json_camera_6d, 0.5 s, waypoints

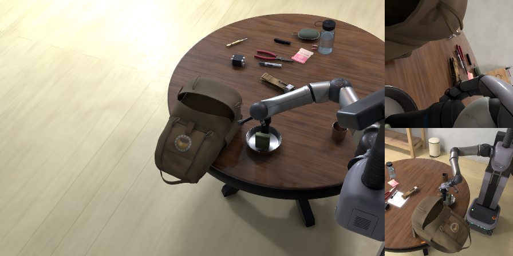R 294 -40 1811, 33 56 76, 2 -81 59, 36, tips 12 12 104, 20 59 105, 5 63 105, -9 36 47. Camera 2268, -11 -65 -75
{"arm": {"position": [0.294, -0.040, 1.811], "rotation": [-0.945, 0.176, 0.276, 0.021, -0.807, 0.590], "gripper": 0.036, "thumb": [0.012, 0.012, 0.104], "index": [0.020, 0.059, 0.105], "middle": [0.005, 0.063, 0.105], "ring": [-0.009, 0.036, 0.047]}}

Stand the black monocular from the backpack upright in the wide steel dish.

{"arm": {"position": [0.295, -0.034, 1.818], "rotation": [-0.945, 0.176, 0.276, 0.021, -0.807, 0.590], "gripper": 0.022, "thumb": [0.012, 0.037, 0.098], "index": [0.019, 0.050, 0.103], "middle": [0.004, 0.048, 0.100], "ring": [-0.009, 0.036, 0.047]}}
